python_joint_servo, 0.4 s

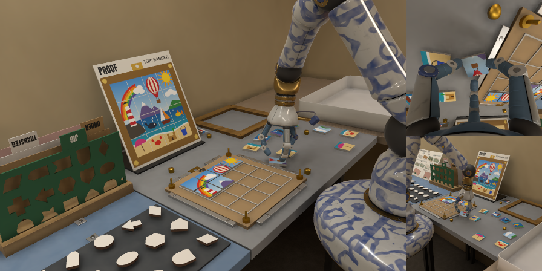R joints -33 27 -51 122 38 50 -127, 425 -30 856, -1 14 -99, 11 98 14, 51, tips 0 -34 147, 29 17 147, -29 17 147. Torso joints 466. Base. Camera -178 769 1321, 71 -59 -37, -66 -75 -6
arm.servo_j([-0.568, 0.471, -0.882, 2.137, 0.669, 0.870, -2.213])
arm.gripper.move(0.051)
arm.move_thumb(0.000, -0.034, 0.147)
arm.move_index(0.029, 0.017, 0.147)
arm.move_middle(-0.029, 0.017, 0.147)
torso.move(0.466)
base.move(0.000, 0.000, 0.000)

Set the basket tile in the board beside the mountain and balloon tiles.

arm.servo_j([-0.568, 0.473, -0.878, 2.141, 0.675, 0.863, -2.214])
arm.gripper.move(0.056)
arm.move_thumb(0.000, -0.036, 0.147)
arm.move_index(0.031, 0.018, 0.147)
arm.move_middle(-0.031, 0.018, 0.147)
